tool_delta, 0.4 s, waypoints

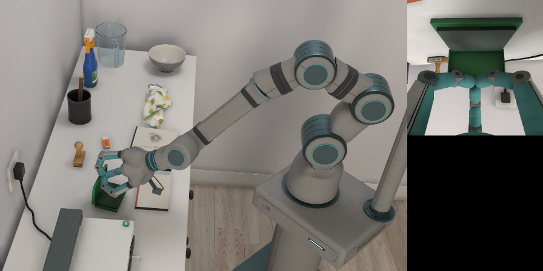R -197 1211 1311, -81 56 18, -46 -42 -78, 3, tips 0 -11 161, 9 5 161, -11 6 160. Camera 1289, 6 62 79, 100 -9 0

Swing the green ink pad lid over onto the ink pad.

R507496495501501499513t500493500i507504501m496502501
